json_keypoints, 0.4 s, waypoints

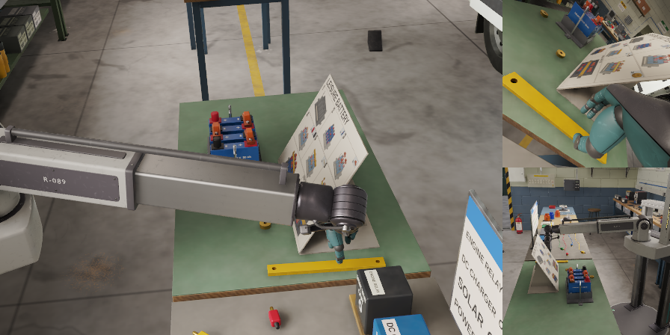R 710 -354 48, 8 -3 -100, 43 90 0, 38, tips 15 21 122, 24 74 123, 6 74 123, -8 31 78, -18 32 70. Base. Camera 81 -1217 949, 38 76 -54, 88 -47 -5
{"arm": {"points": [700.8, -350.0, 167.9, 697.8, -380.2, 48.3, 722.3, -328.2, 48.4], "thumb": [14.9, 21.1, 121.8], "index": [24.0, 73.7, 122.8], "middle": [6.0, 73.6, 122.9], "ring": [-8.4, 31.4, 78.4], "little": [-18.2, 32.2, 70.2]}, "base": [0.0, 0.0, 0.000]}

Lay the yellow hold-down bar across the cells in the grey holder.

{"arm": {"points": [697.3, -351.8, 133.1, 694.1, -382.1, 13.4, 719.2, -330.0, 13.6], "thumb": [14.9, 21.5, 121.9], "index": [24.0, 73.0, 123.3], "middle": [5.9, 72.9, 122.9], "ring": [-8.4, 31.3, 78.1], "little": [-18.0, 32.1, 71.1]}}
